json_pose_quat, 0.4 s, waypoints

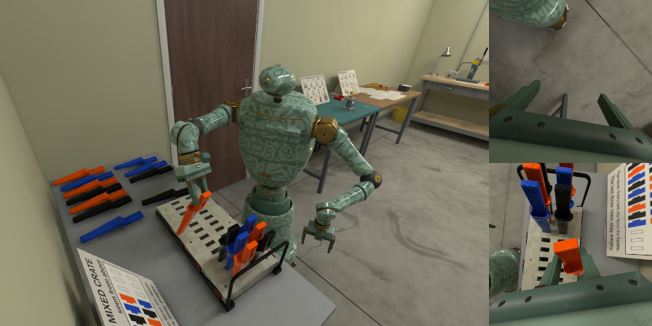R 699 -62 1014, 23 38 -90, 97 -19 16, 35. L 339 326 627, 0 0 -100, 0 100 0, 110. Base. Camera 1238 289 1515, -81 -31 -49, -39 92 6
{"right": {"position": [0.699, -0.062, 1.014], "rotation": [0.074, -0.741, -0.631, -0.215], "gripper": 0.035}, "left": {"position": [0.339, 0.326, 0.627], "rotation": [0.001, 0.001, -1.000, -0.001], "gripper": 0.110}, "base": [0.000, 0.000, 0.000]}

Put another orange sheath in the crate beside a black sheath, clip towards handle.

{"right": {"position": [0.713, 0.025, 1.020], "rotation": [0.169, -0.807, -0.491, -0.279], "gripper": 0.025}}
